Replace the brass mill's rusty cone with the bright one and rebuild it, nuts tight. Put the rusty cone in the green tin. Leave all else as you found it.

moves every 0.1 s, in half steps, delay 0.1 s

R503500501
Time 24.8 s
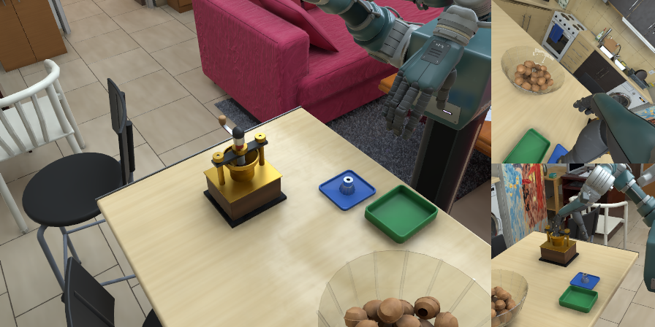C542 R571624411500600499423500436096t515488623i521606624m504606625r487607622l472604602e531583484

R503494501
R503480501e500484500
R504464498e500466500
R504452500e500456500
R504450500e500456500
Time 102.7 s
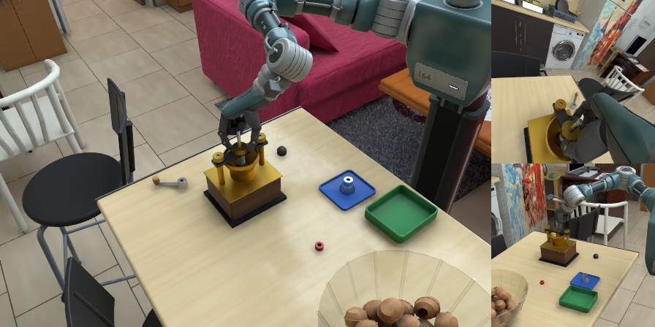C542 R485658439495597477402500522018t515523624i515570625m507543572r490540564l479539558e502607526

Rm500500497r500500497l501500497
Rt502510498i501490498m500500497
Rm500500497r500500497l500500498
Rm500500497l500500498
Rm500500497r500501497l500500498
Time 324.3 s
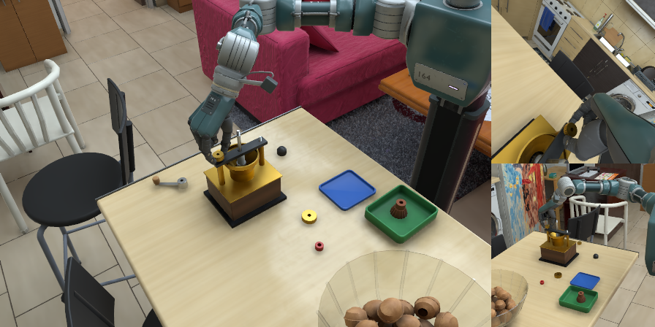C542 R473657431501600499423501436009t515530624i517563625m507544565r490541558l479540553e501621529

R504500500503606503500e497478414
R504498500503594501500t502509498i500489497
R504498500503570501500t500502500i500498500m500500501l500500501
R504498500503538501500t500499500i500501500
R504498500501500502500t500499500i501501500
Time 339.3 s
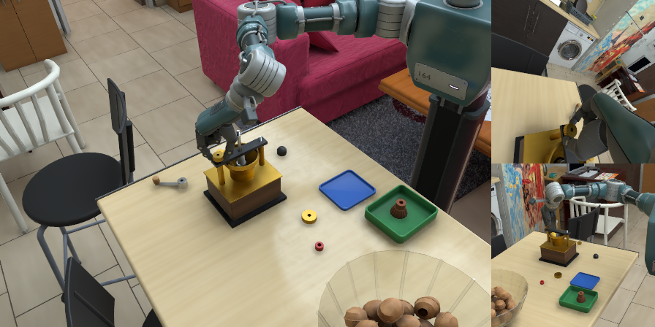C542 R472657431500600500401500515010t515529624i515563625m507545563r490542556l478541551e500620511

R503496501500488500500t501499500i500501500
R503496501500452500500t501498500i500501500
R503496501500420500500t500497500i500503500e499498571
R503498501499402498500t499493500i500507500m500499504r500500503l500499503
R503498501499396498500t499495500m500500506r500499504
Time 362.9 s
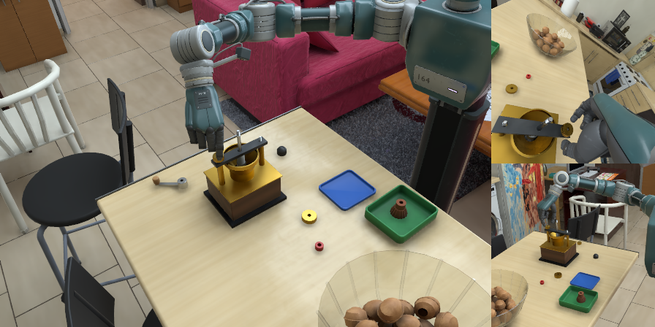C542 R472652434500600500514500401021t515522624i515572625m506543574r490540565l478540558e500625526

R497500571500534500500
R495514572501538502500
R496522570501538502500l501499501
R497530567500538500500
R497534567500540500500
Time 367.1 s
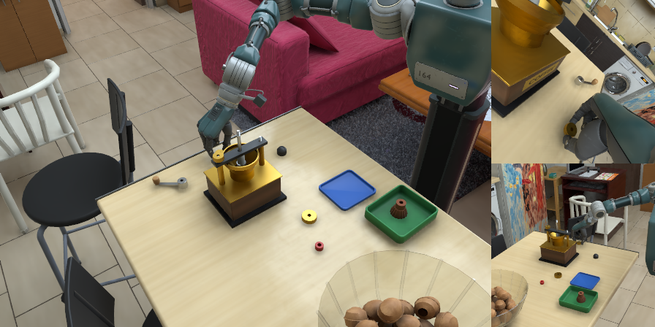C542 R468695478500600500423500436009t515530624i515564625m506544568r490540560l479539555e518629569

R503480501m500500497r500501497l500501498
R505454498501496502500
R509426491501490502500m500500497r500501498
R519408483500480500500m500501498l500501499
R527400473500472500500
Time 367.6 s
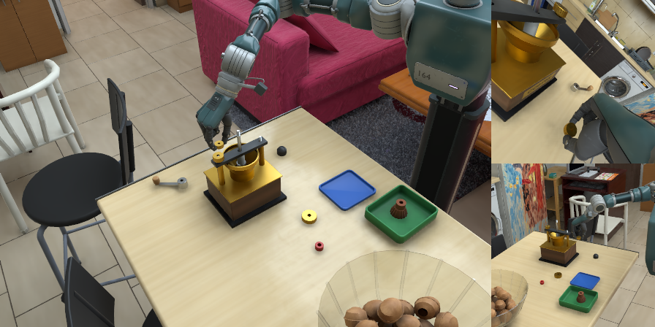C542 R469684477500600500427500432009t515530624i515564625m506544564r490541557l479540552e519627570

R536400462500466500500m500501499r499501499l500501499
R542404453499464498500
R548410446499464498500
R554418439500464500500
R558426435500466500500e466490449
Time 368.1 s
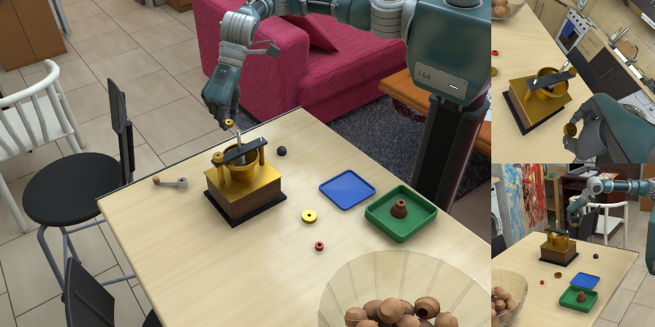C542 R479660466500600500451500413010t515530624i515564625m506545563r490542556l478542551e515625565

R562434433500466500500e466488443
R563446435500470500500e468490444
R558464439500476500500e472492447
R546484451499484498500
R531506466499492498500
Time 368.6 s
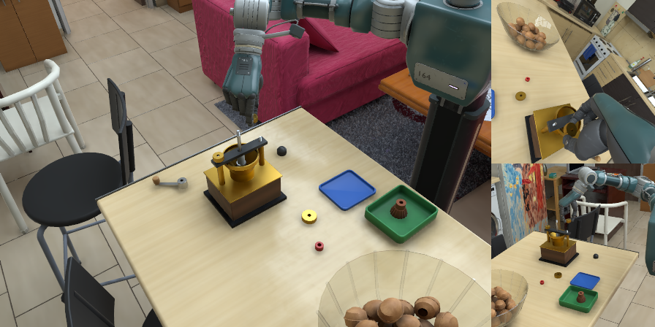C542 R494646449499600500476500403009t515530624i515564625m506545563r490542556l478542551e507623551

R519516483
R508514494
R504508498
hold
hold
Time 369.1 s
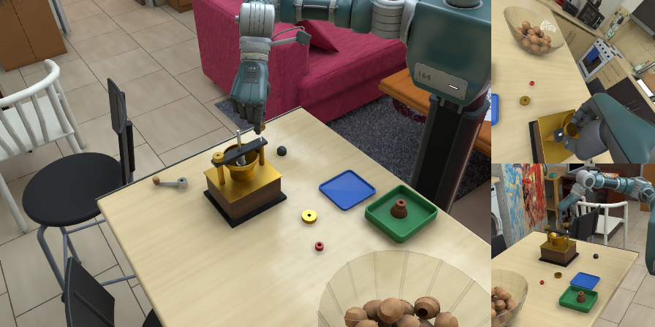C542 R496649446500600500477500403009t515530624i515564625m506545563r490542556l478542551e506623548

hold
R504500500
R504504500
R503508501
R503508501
R505508502
R505508502
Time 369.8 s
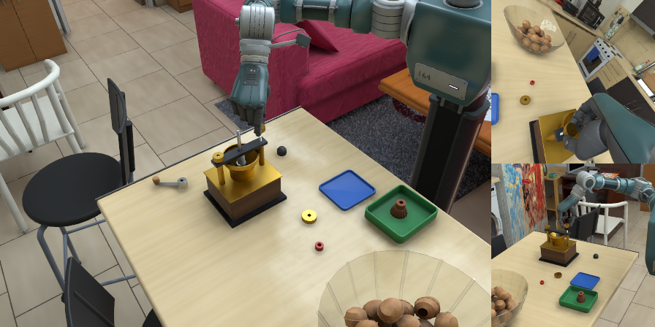C542 R497650446500600500477500403009t515530624i515564625m506545563r490542556l478542551e506624548

R503508501
R503508501
R503508501
R504508500
R504508498
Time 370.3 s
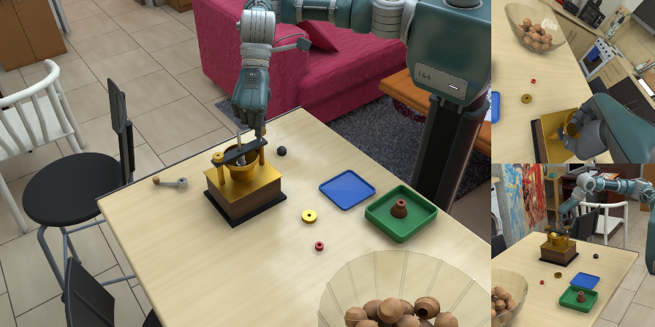C542 R497653446500600500477500403009t515530624i515564625m506545563r490542556l478542551e506625549

R504508498
R503508501
R503508501
R504508500
R504508500
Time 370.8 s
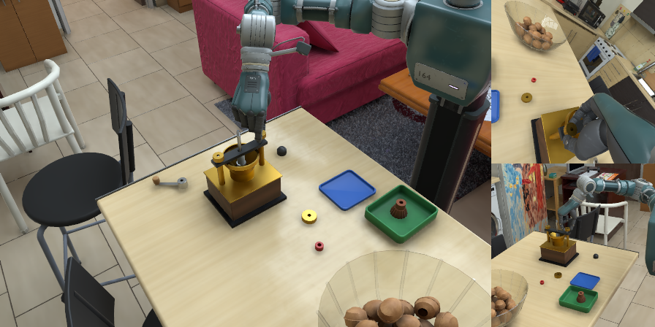C542 R497655446500600500477500403009t515531624i515565625m506545563r490542556l478542551e506625549

R504506500
R504498500
hold
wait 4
Ri502489497r500501500
R504498498501510502500t502513496i503485495
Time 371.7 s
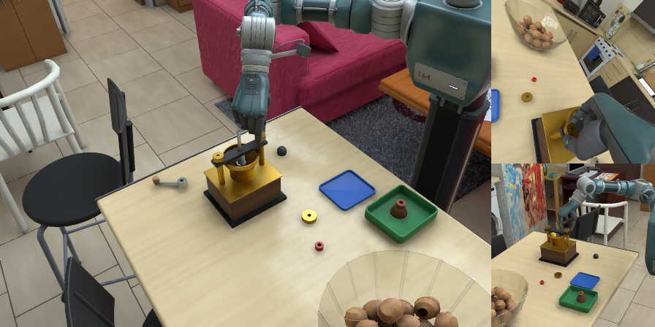C542 R497656446500600500477500403009t515531624i515565625m506545563r490542556l478542551e506626550

R502498499501524502500t502514496i503484495
R502498499500552500500t502515496i502483495
R502500499500580500500t503516495
R502500499503598501500
R502498499503606501500i502484495
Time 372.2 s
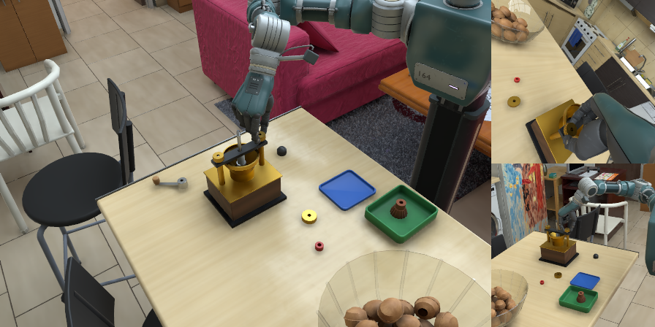C542 R497656446500600500445500416009t515531624i516564625m506545563r490543556l478542551e506625547

R502498499501610502500e475490410
R502500499501610502500e476478403
R502498499501608502500
R503498501503608501500
R503498501503608501500e506388414
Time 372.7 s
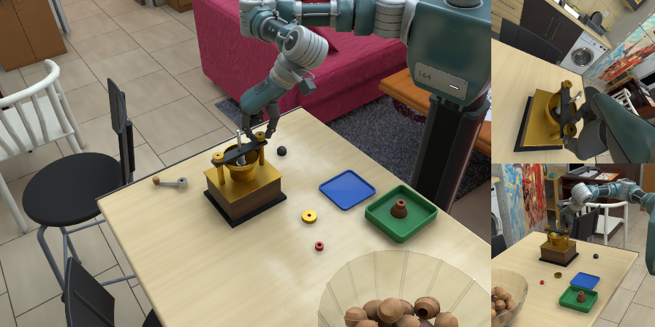C542 R496656446500600499400500498009t516531624i515564625m506545562r490543556l478542551e500622525

R501496502503606501500t501515495i502485495e518368426
R501496502501590502500t501507498i501493498e521406440
R501496502500564500500t500501500i500501500e516450458
R501496502500526500500t501500500e512464482
R503496501500488500500t501499500i500502500e512458503
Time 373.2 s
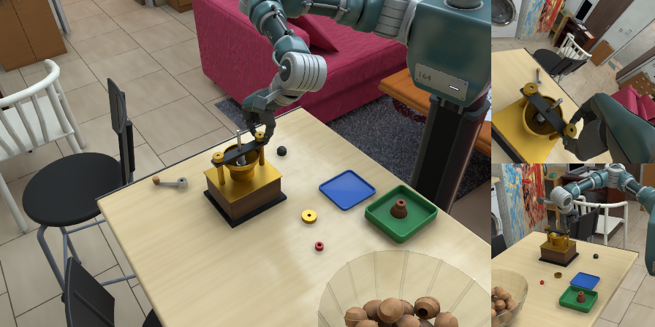C542 R496656446500600500431500573011t515529624i515564625m506545562r490543556l478542551e503599508

R503496501500450500500t501500499i500503500e510464528
R503496501499420498500t501499499i500504500
R503498501499402498500t500495500i500506500m500500502r500500503l501498502e498500580
R502498499499394498500t499495500m500498507r500500504l501498506
R504498498500390500500t499495500m500499508r500499504l500500504
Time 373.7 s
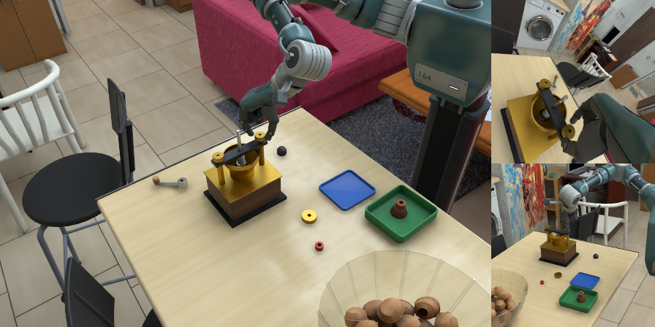C542 R496656446500600500406500533018t516524624i515569625m506545563r490543557l478541551e505593518

R505500498500390500500t499500500m500499509r500498506l500499506e506534607
R506500499499390498500t499504500i500498500r500498506
R504498500499390498500t500510499i501492499m500500501r500499503l501499502
R504498498497396499500t500504500i500495500m500501501r500499502l501500501e515540579
R504500498497404499500t500503500i499496500
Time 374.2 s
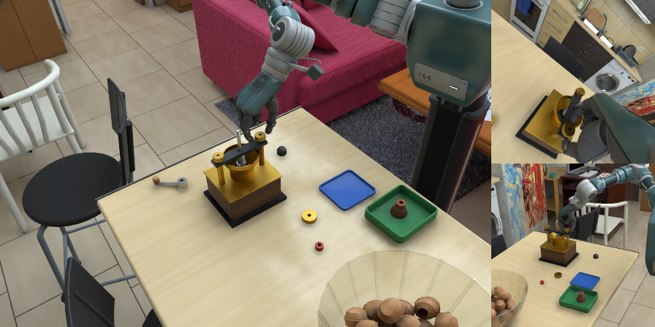C542 R497656446501600502421502439016t515525624i516569625m506543573r490541565l478539559e507601543

R503502497497416499500t500501501i499502501
R504502498497434499500t500502500i500502500m500500501
R502500499497464499500t500503500
R503500501498502501500t500502499i500496499
R503500501498536501500t500507498i501490498m500500498r500500498l500500499e502488495
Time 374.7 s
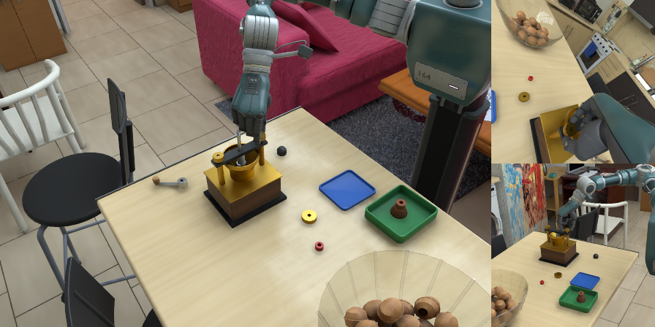C542 R496656446500600500474501404013t515528624i515569625m506544574r490540566l479539559e509607551

R504500500501564502500t501513496i502485496m500500497r500500497l500500497
R504498498501582502500t501510497i501488497m500500497l501500497
R504498498501596502500t503511497i502488497m500500497r500500497
R502498499501606502500t504513496i502487496m500500497r500500497l501501497e484460424
R502498499501610502500t504515496i502486496m500500497
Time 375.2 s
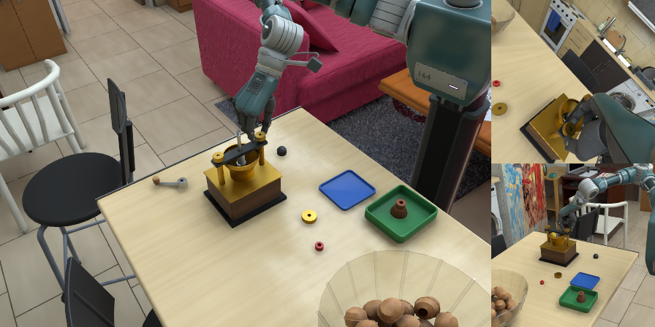C542 R496656446501600500425501434009t514530623i515564625m506544571r490540563l479539557e507602545

R504498498501610502500m500500497r500500497l500500498e488460396
R503498497501608502500m500500497r500501497l500500498
R501498497502608504500m500500497l500500498e497478394
R501498497501608502500e505476399
R501498497501602502500t503513497i501491498m500500498r500501499l500501499e516464409
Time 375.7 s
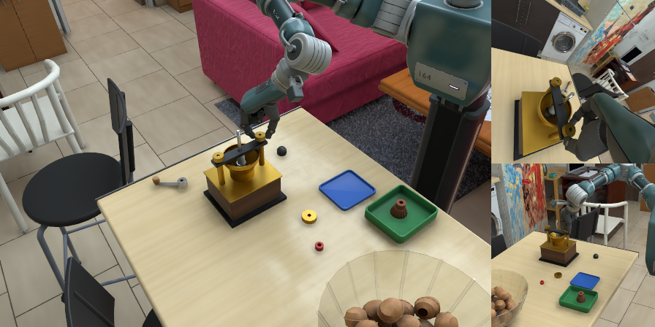C542 R496657446501600499403501525009t514529624i516563625m507544566r490540558l479540553e505593520

R499496498503578501500t502504499i501497499m500500501r500499500l500500501e520464432
R499496498503550501500t501500500i500501500r500499501e520468456
R500496500501512502500t501499500
R502496499500476500500t502499500i500502500
R503496501500438500500t502499500i500502500e499492542
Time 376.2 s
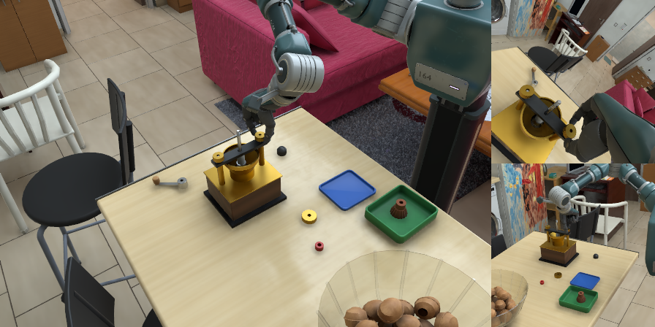C542 R496656446500600500432500573013t512526624i516564625m507544566r490540559l479540553e509585505

R503496501500412500500t502496500i500505500m500500501
R503496503500398500500t502496500i500505500m500499503r500500503l500500502
R503498501499394498500i500504500m500500506r500500504e497518600
R504500498499392498500t501499500i500503500m500500506r500499503
R504500498500392500500t500502500i499500500m500500505r500500505l501500505
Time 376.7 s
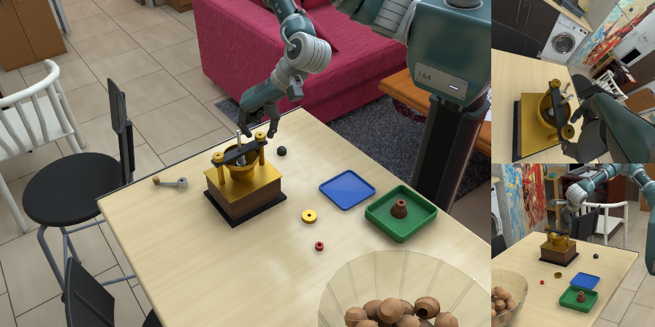C542 R496656446500600500400500505020t515522624i516570625m507543569r490540561l478540555e508586524

R504500500500394500500t501506500i500497500m500500502r500501503l501500504e506548598
R504500500500398500500t500502500i499500500r500501503l500500503
R504500498499404498500t500505500i500495500
R502502499499410498500t500504500i500497500
R502500499499422498500i500496500e504526529
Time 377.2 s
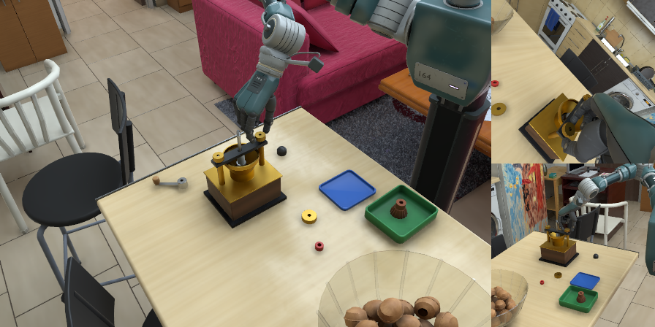C542 R497656446500600501437501422016t515525624i515569625m507543574r490540566l479539559e509597547

R502502499499442498500t500504500i500496500
Rt500501500i500499500
R503500501498508501500t500506499i501495499m500500499r500500499l500500499
R504500500500542500500t501512496i502489497m500500497r500500497l501500497
R503500501500568500500t501516495i502485495
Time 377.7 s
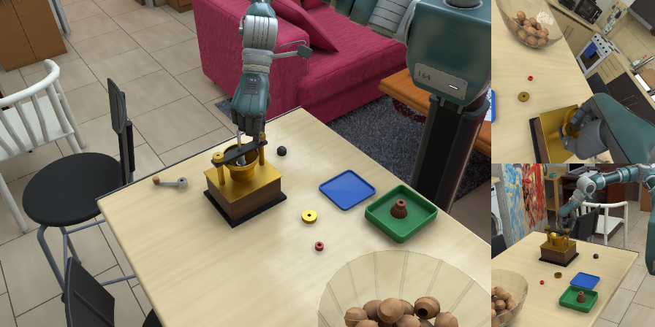C542 R496656446500600500470500404010t515530624i515566625m507543574r490540566l478539559e510601551

R502500499501582502500t502514495m500500497r500500497
R502500499501594502500t502515495i502484495m500500497r500500497l500500498
R502498499501602502500m500500497l500500498
R502498499499606503500t502516495i502486496m500500497r500500497l500500498e490454408
R502498499499606503500m500500497r500500497l500501498
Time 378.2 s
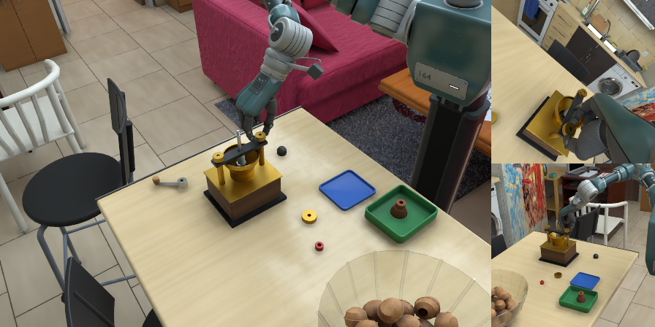C542 R497656446500600500413501450008t515531624i516564625m507543569r491540561l479540555e508594540

R502498499501608502500e498464392
R499498498500610500500m500500497r499501498l500501498
R499498498500608500500e504486402
R500498500500600500500t503513496i501491497
R502498499501578502500t502505499i500497499m500500501r501500500
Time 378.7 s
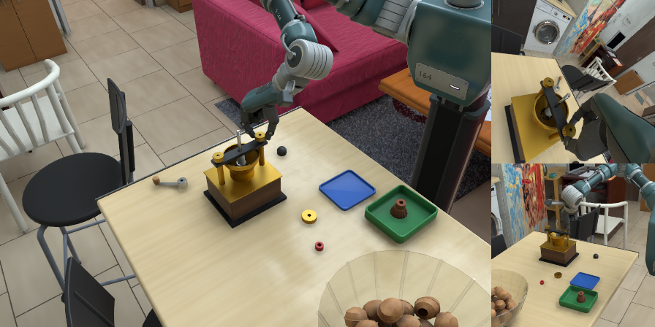C542 R496657446500600499410500544009t513529624i516563625m507544564r490541558l479541552e508586514

R500498500500554500500t501500500i500501500m500500502r501499501l500500501
R500498500500528500500t501499500i500502500
Rt502499500i500503500
Rt502500500i500503500
Rt502499500
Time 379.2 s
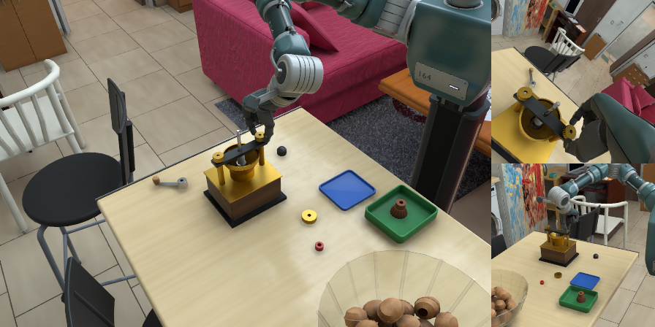C542 R496656446499600500436499577014t512526624i516565625m507543566r491540559l478541553e508587505

Rt502499499
hold
R504498500499492498500t502497500i500503501m500500502r500500502l500500502
R505498498499478498500i500504501m500500505r499500503l500500503e502492510
R505496498500454500500i500504501m499500506r499500503
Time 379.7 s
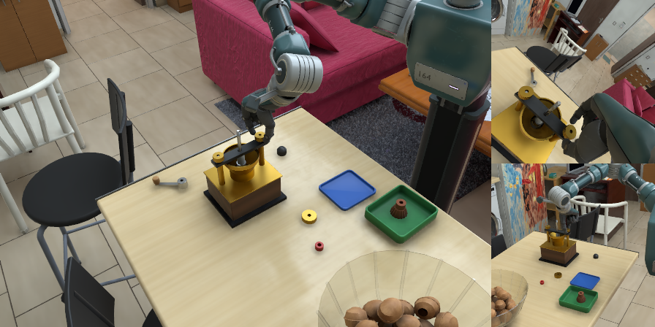C542 R496656446500600500433500574018t515523624i516568625m507543567r491540560l478541554e508587506

R505496498500422500500m499500505
R504496500500400500500m500500503r500500502l500500502
R503496503500394500500m500500502r500500502e496512594
R503498501500394500500r500500502
R504500498500392500500r500500502e502534607
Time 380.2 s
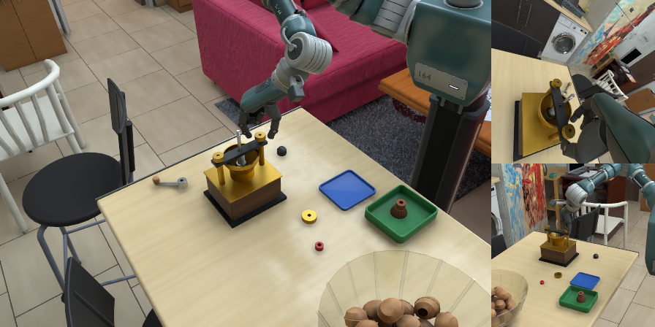C542 R496656446500600500400500505021t515522624i516571626m506543573r490540564l478541557e507587521

R504500500500392500500t500502500i500497499r500501502l501498502
R503500501499396498500t500507499i500491498m500500499r500501500l501498501
R503500501499400498500t499504500i499495500m500500501r500500501l501499501e512544576
R502500499499406498500t499503500r500500501
R504500498499416498500t500502501i500503501l500500501
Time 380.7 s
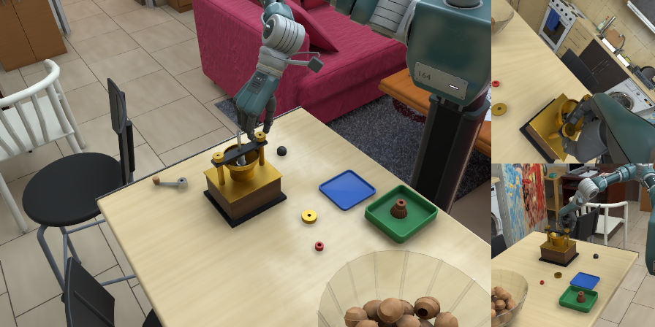C542 R497656446500600501438500422014t515526624i515566625m506543574r490540565l479539559e509598546

R502502499499434498500t500503501i500503500
R502502499497454499500t500504500
R502502499498490501500t500502499i500496499
R504502498500526500500t501507498i501490498m500500498r500500498l500500499e501488493
R505500498503556501500t501513496i502485496m500500497r500500497l501500497e496490486
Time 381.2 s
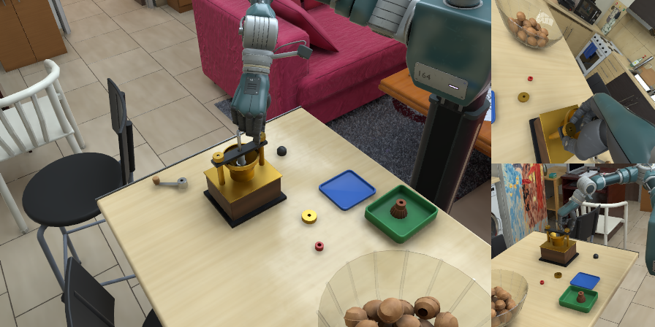C542 R496656446500600500470500405012t515528624i515567625m506543574r490540566l479539560e509603551

R504498498501576502500t502517495i502484495m500500497e488506477
R502500499500590500500m500500497r500500497l501501497
R502498499498602501500m500500497r500500497
R504498498501608502500t504516496i502486496m500500497r500500497l500500498
R504498498502608504500t505516495m500500497r500500497l500500498e487460396
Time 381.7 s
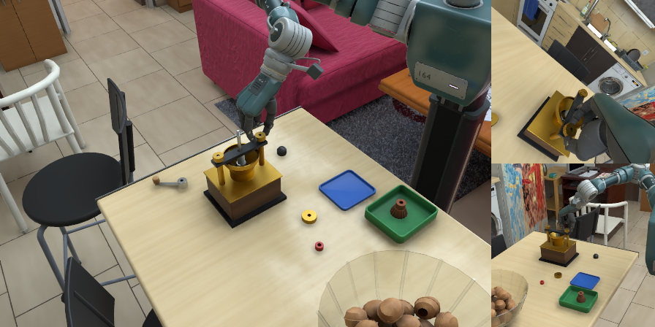C542 R497657446501600499413501451009t513530624i516564624m506543569r490540561l479540556e507600542

R502498499502608504500m500500497l500500498e495454391
R502498499501610502500m500500497r500501497l500501498e501462390
R502498499501610502500
R502498499503606501500i502487496m500500498l500500498e512474405
R502498499503588501500t502507498i501494498m500500499l500500499e517472425
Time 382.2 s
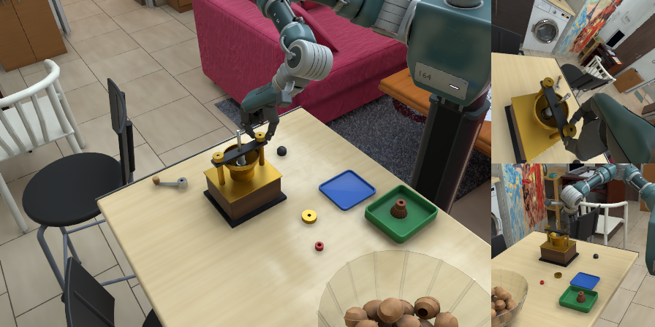C542 R497657446500600499411501545009t513530624i516563625m507543565r490541558l479541553e505591516

R502496499501564502500t500499500i500501500m500500501r500499501l500500501e519470445
R502496499501528502500
R502494499500490500500t501498500i500502500e507484501
R503496501502450499500t501498500i500502500e500490530
R503496503500420500500t500497500i500503500
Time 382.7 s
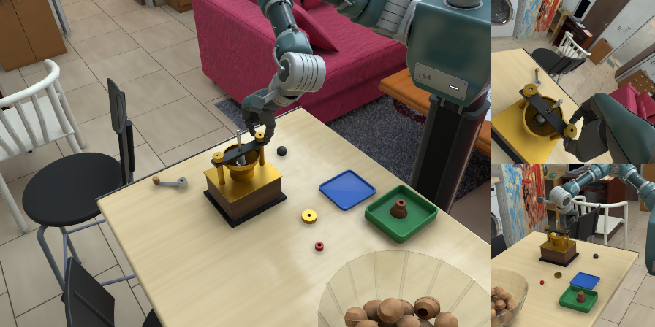C542 R496656446500600500427500568013t513527624i516566625m507543566r490540559l478541553e509585506

R505498502500402500500t501495500i500504500m500500504r500500503l500500502
R503498501500396500500t501495500i500504500m500500506r500500504e496514594
R502498499502392499500t501497500i499503500m500500506r500499503
R504498498501392497500t501501500m500500505r500500505l501499505e501536605
R504500500499394498500t501503500i500499500
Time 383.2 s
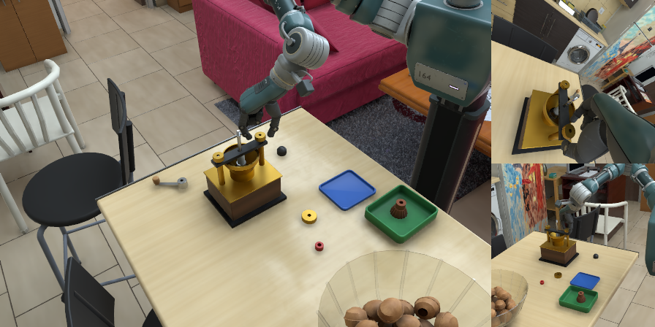C542 R497656446500600501401500483021t515522624i515571625m507543572r490539562l478540555e508587527

R503500501497396499500t501508499i501493499m500501500r500501501l501499502e509548594
R503500501499400498500t500504500i500496500m500501500r500501501l500500501
R502500499499408498500t500503501i500493501
R502502499497418499500i499499501
R502502499497434499500t500503500i500501500
